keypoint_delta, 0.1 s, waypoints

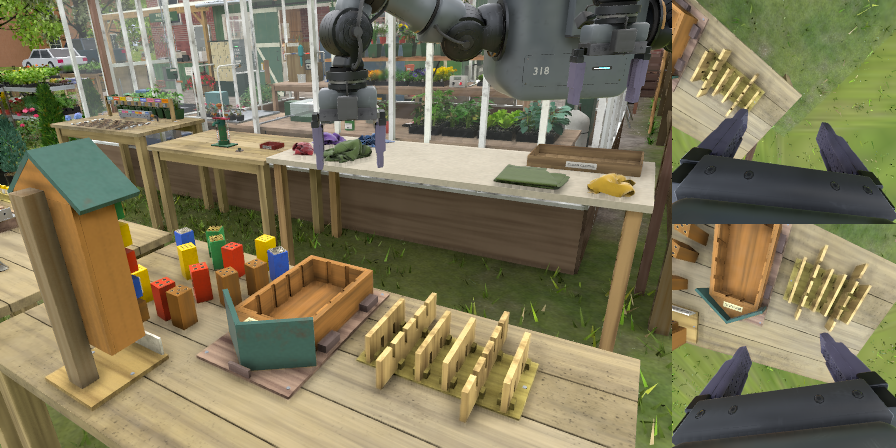R 15 208 802, 0 100 0, 100 0 -4, 94. L 486 130 883, 0 100 0, 100 0 -4, 94. Base. Camera 657, -2 38 93, 100 5 0

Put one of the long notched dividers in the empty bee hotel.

R480510520 L500499500 B500500500
